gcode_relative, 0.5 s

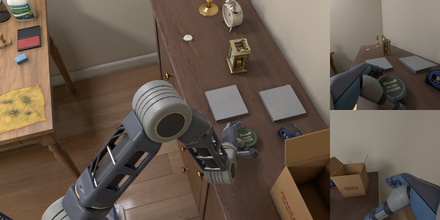R 563 -127 271, 30 68 -67, 88 -47 -9, 81, tips 13 -10 103, 18 89 104, 3 90 105, -11 90 102. L 730 327 40, 73 13 -67, 8 -99 -10, 81, tips 13 10 103, 18 -89 104, 3 -89 105, -11 -90 102. Camera 410 -114 987, 8 54 -84, 97 -24 -6

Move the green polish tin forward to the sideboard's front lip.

T2 G91 G1 X14.3 Y2.2 Z-14.6
